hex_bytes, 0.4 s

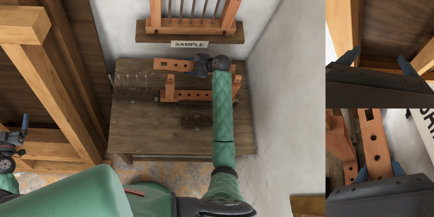R 131 1056 631, -64 68 36, 7 -41 91, 56. L -647 967 322, -10 7 99, -100 0 -10, 110. Base. Camera 1271, 0 94 35, 100 0 0

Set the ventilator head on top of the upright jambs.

A3B9104428517D083B952800800800800800800000800800800
